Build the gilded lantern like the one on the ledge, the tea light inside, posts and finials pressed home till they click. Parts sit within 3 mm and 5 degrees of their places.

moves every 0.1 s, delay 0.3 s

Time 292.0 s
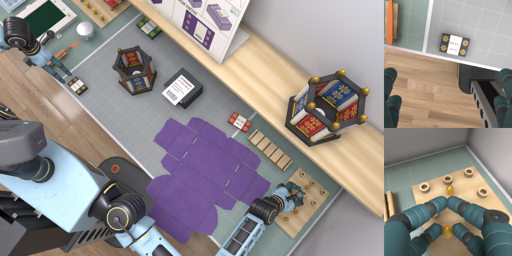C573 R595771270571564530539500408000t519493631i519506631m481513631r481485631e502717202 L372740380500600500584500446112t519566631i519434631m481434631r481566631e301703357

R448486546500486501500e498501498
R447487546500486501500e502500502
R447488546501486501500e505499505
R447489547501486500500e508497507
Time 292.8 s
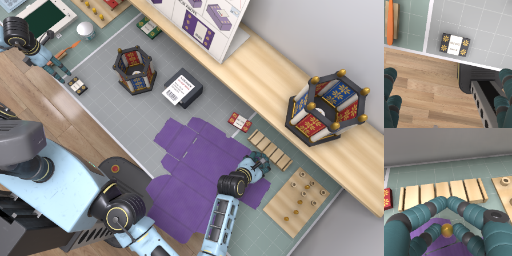C573 R561762301559564549564500423000t519493631i519506631m481513631r481485631e503717202 L372740380500600500584500446112t519566631i519434631m481434631r481566631e301704357

R448489547500486500500
R448489546500486500500
R447489545501486500500
R447489545501486501500
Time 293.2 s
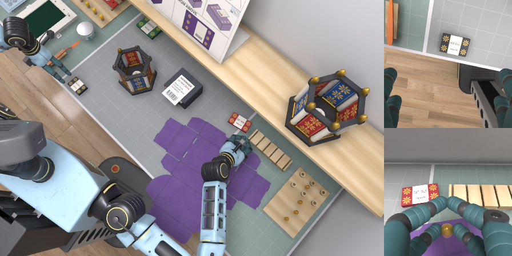C573 R546759315551564557574500433000t519493631i519506631m481513631r481485631e507715207 L372740380500600500584500446112t519566631i519434631m481434631r481566631e301703357

R447489544500486500500
R446488544500486500500e520479548
R444488542500486500500e518478550
R444487540500487500500e514476553
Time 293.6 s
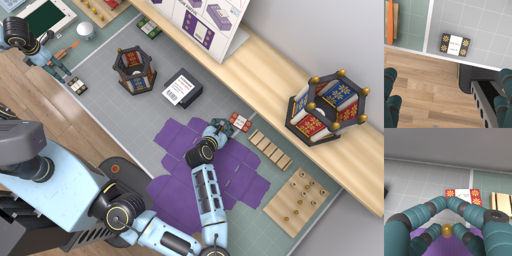C573 R529755330542564564584500445000t519493631i519506631m481513631r481485631e515710218 L372740380500600500584500446112t519566631i519434631m481434631r481566631e301703357

R442487538500487501500e510478554
R441486536501486501500e505478554
R440485534501486501500
R440485533501486500500
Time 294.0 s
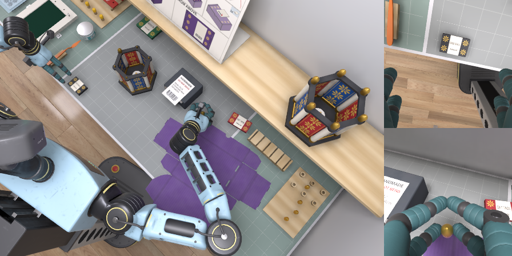C573 R509751346531564570592499460000t519493631i519506631m481513631r481485631e522701239 L372740380500600500584500446112t519566631i519434631m481434631r481566631e301703357

R440485532500487500500
R439485532500487500500e490483555
R439485531500487500500e486482553
R439484531501486500500e482483551
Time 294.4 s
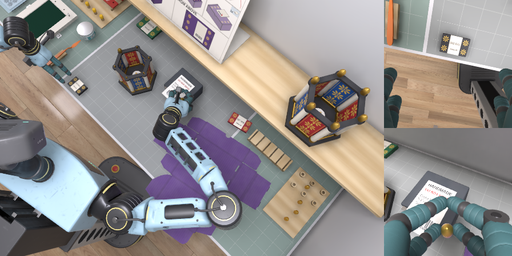C573 R489747358520564574597500474000t519493631i519506631m481513631r481485631e522695257 L372740380500600500584500446112t519566631i519434631m481434631r481566631e301704357

R439484530501486501500e479485549
R439485530501486501500
R439486530500487501500
R439486531500486500500
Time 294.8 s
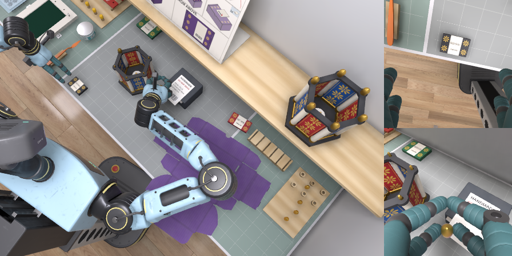C573 R469742368509564576599499489000t519493631i519506631m481513631r481485631e517689274 L372740380500600500584500446112t519566631i519434631m481434631r481566631e301703357

R439488531501486500500e468493543
R439490531501485500500
R441496530501485501500
R446503527501485501500
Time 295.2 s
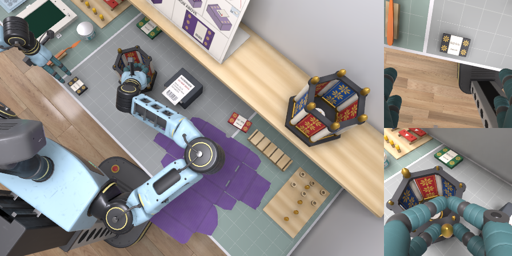C573 R448738379497565576600499504000t519493631i519506631m481513631r481485631e508686290 L372741380500600500584500446112t519566631i519434631m481434631r481566631e301704357

R460510520501489501500
R475515512
R489512506
hold
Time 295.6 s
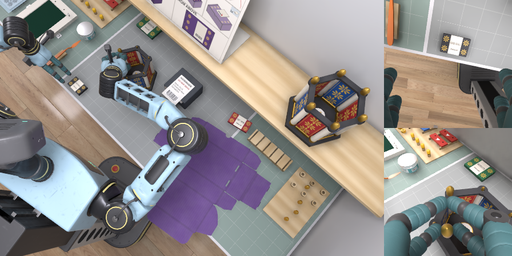C573 R429738388485565575598500520000t519493631i519506631m481513631r481485631e497687301 L371741380500600500584500446112t519566631i519434631m481434631r481566631e301704357

hold
hold
hold
hold
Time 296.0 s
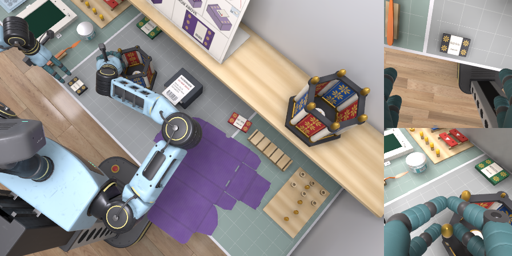C573 R426741390483564575598500522000t519493631i519506631m481513631r481485631e495689304 L372741380500600500584500446112t519566631i519434631m481434631r481566631e301704357

hold
R502499497
hold
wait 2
R501500499
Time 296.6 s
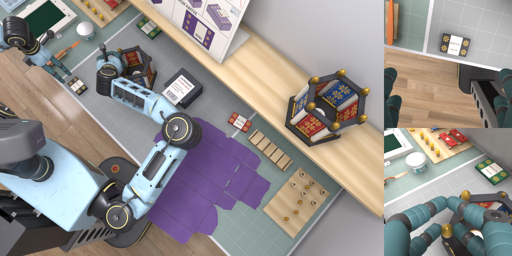C573 R427741390483564575598500522000t519493631i519506631m481513631r481485631e496689303 L372741380500600500584500446112t519566631i519434631m481434631r481566631e301704357

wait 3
R500502499
R500505500
R500506500
R500506499
R500507498
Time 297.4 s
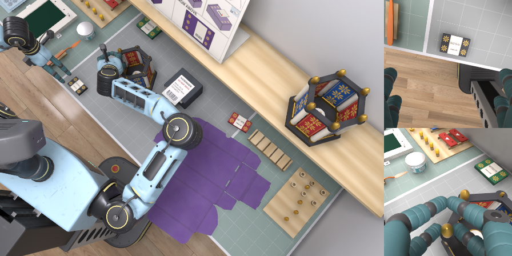C573 R427741390483564575598500522000t519493631i519506631m481513631r481485631e496689303 L372741380500600500584500446112t519566631i519434631m481434631r481566631e301704357

R500507498
R500506498
R500505499
hold
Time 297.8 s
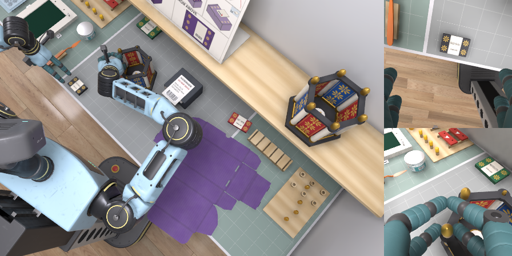C573 R427744390483564575598500522000t519493631i519506631m481513631r481485631e496691304 L372741380500600500584500446112t519566631i519434631m481434631r481566631e301704357

hold
hold
hold
hold
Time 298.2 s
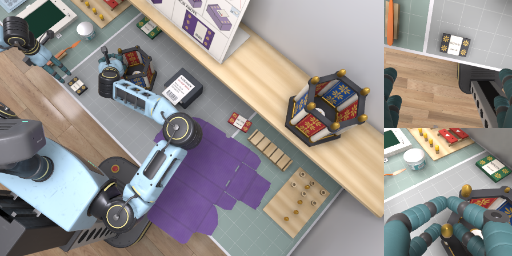C573 R427746390483564575598500522000t519493631i519506631m481512631r481485631e496692304 L372741380500600500584500446112t519566631i519434631m481434631r481566631e301704357

R501498498t500499500i500501499m500498499r500503499
R500496498t500493500i500508500m500503500r500499500
R500493497t500490500i500512500m500506500r500497500e498493499
R500489497t500491500i500511501r500496500
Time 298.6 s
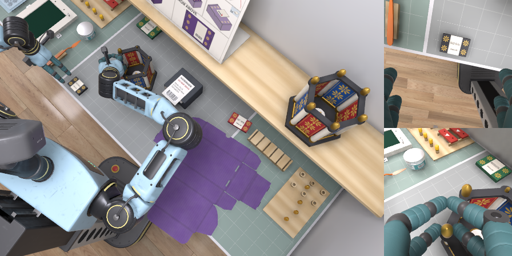C573 R427746390483564575598500522000t519492631i519506631m481513631r481485631e496692304 L372741380500600500584500446112t519566631i519434631m481434631r481566631e301704357

R500486497m500504500
R500488498
Rt500499500
Rr500501500
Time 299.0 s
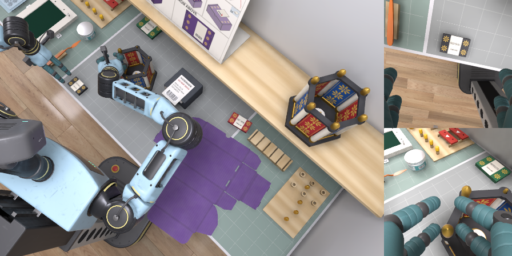C573 R427744390483564575598500522017t519483631i519516631m481517631r481482631e495690304 L372741380500600500584500446112t519566631i519434631m481434631r481566631e301704357

Rr500501500
hold
hold
Rt500504500i500495500m500495500r500504500
hold
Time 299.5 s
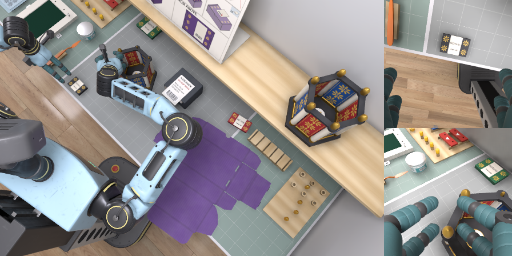C573 R427741390483564575598500522020t519482631i519518631m481519631r481482631e495689303 L372741380500600500584500446112t519566631i519434631m481434631r481566631e301703357

Rt500504500i500495500m500495500r500504500
Rt500504500i500495500m500495500r500504500
Rt500504500i500495500m500495500r500504500
Rt500504500i500495500m500495500r500504500
Rt500504500i500495500m500495500r500504500
Rt500504500i500495500m500495500r500504500
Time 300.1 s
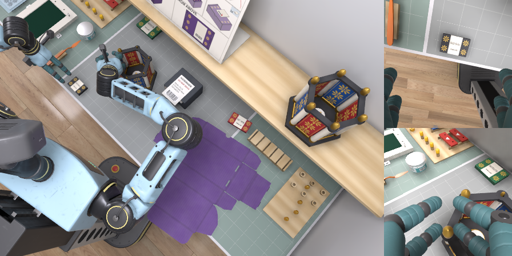C573 R427741390483564575598500522010t519486631i519513631m481514631r481486631e495689303 L372741380500600500584500446112t519566631i519434631m481434631r481566631e301703357

Rt500504500i500495500m500495500r500504500
Rt500504500m500496500r500504500
Rt500504500r500504500
R500500499t500503499i500494498m500495498r500504499
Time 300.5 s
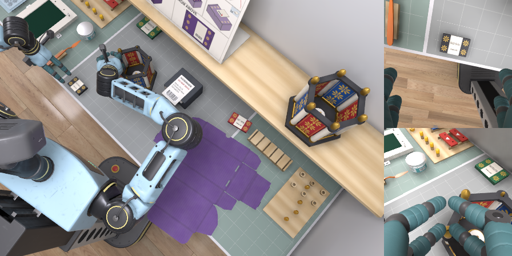C573 R427741390483564575598500522000t519491631i519507631m481508631r481490631e495689303 L372741380500600500584500446112t519566631i519434631m481434631r481566631e301703357

Rt500503498i500492497m500494497r500504498
R500501499t500504498i500491496m500493497r500505498
R500503499i500492497m500495498r500504498
R500507499m500496498r500503498
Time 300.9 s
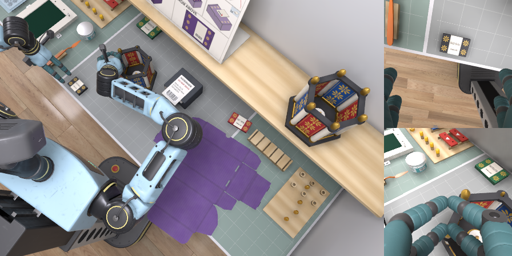C573 R427741390483564575598500522000t519493632i519506632m481505631r481494631e495689303 L372741380500600500584500446112t519566631i519434631m481434631r481566631e301703357

R500510499i500493497m500497498r500502498
R500514499m500498499r500501499
R500514500t500504498m500498498r500501499
Ri500494497m500498499r500500499
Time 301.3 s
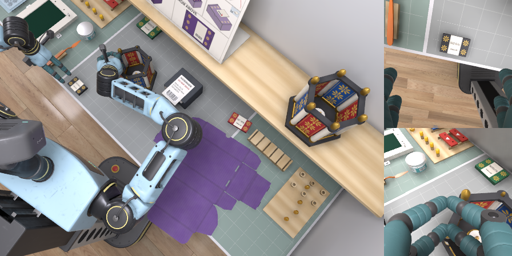C573 R427742390483564575598500522000t519493631i519505632m481504631r481494630e495689303 L372740380500600500584500446112t519566631i519434631m481434631r481566631e301703357

R500513499t500503498m500499499
Rr500499500
Rm500499500
Ri500495497m500499500
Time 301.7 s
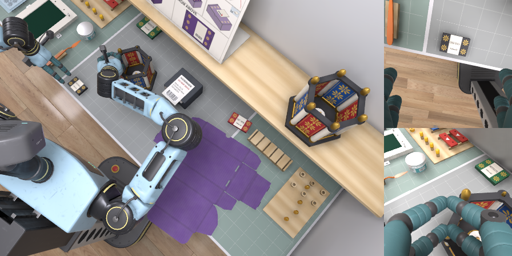C573 R427743390483563576598500522000t519493631i519505632m481505629r481494629e495690304 L371740380500600500584500446112t519566631i519434631m481434631r481566631e301703357

Rt500503499m500499500r500499501
R501507498t500500499i500499498m500503501r500496501
R501503498t500495500i500506499m500509502r500491502
Rt500492500i500510500m500513502r500489502
R500503499m500510502r500492502
R500503498r500496501
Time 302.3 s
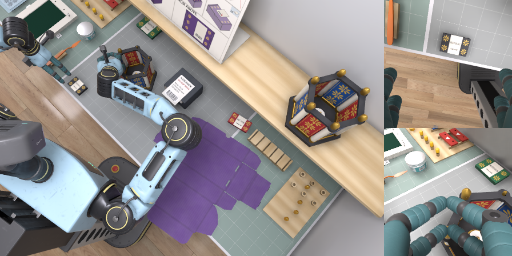C573 R427743390483564575598500522000t519492631i519506631m481507629r481491629e495690304 L371741380500600500584500446112t519566631i519434631m481434631r481566631e301703357

R500504497t500499500m500501500r500500501
R500504498m500499500r500502500
R501503499t500501500i500499500m500498500
R501501499i500499500m500498500r500502500
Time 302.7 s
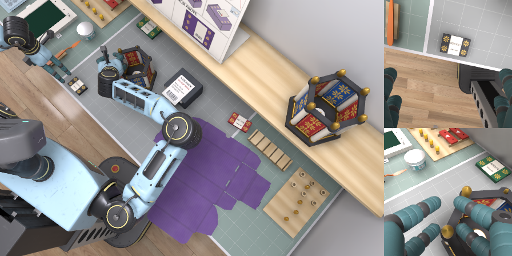C573 R427745390483564575598500522014t519485631i519515631m481518631r481482631e495691304 L371740380500600500584500446112t519566631i519434631m481434631r481566631e301703357

R501498499m500498500
R500494498
R500491498r500502500
R500489498t500501500m500499500r500503500
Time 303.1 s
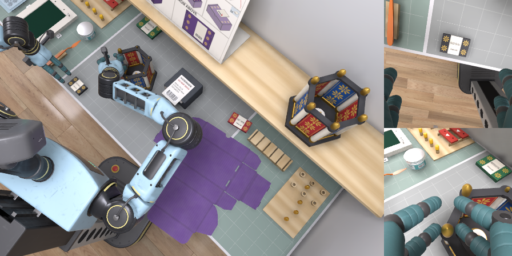C573 R427746390483564575598500522013t519485631i519514631m481516631r481484631e495691304 L372740380500600500584500446112t519566631i519434631m481434631r481566631e301703357

R500488499r500502500
R500490499m500499500
Rm500499500
hold
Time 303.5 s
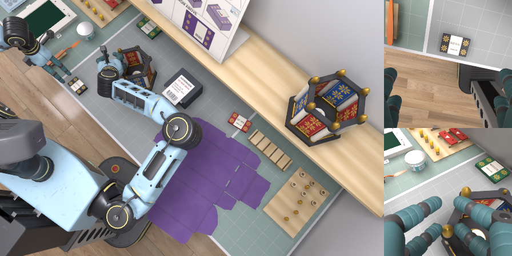C573 R427742390483564575598500522012t519486631i519514631m481515631r481486631e496690304 L372740380500600500584500446112t519566631i519434631m481434631r481566631e301703357

hold
hold
R505491496t500493500i500506500m500506500r500493500
R512482492500501500500m500507500
R527480483500504500500i500506500e518486479
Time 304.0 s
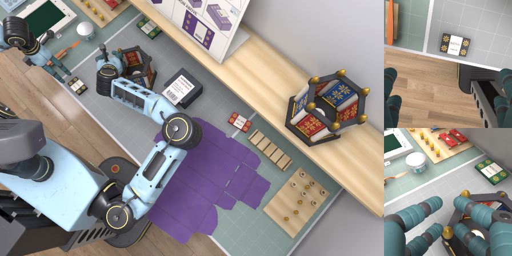C573 R427741390483564575598500522011t519486631i519514631m481514631r481486631e495689303 L372741380500600500584500446112t519566631i519434631m481434631r481566631e301703357

R541485474500506500500e527488469
R553494468500508500500e534495461
R558502465500509500500e536501456
R560508465500509500500e535505453
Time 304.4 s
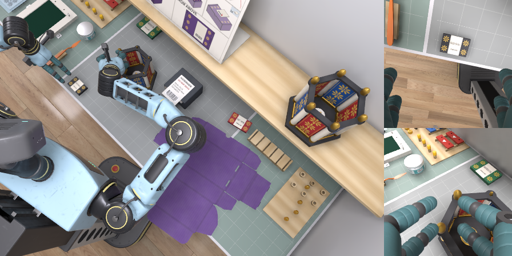C573 R434736386486564575598500519024t519480631i519520631m481520631r481480631e501685297 L371741380500600500584500446112t519566631i519434631m481434631r481566631e301704357

R561511465500508500500
R561514465499508499500
R560515464499508499500
R560516464499508500500
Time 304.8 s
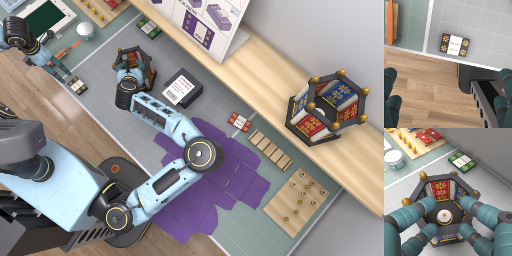C573 R451737376492564577599500510025t519479631i519521631m481521631r481479631e510686286 L372740380500600500584500446112t519566631i519434631m481434631r481566631e301704357

R560516464499508500500e518517440
R560516464500508500500e513517438
R559516463500508500500
R559515463500508500500
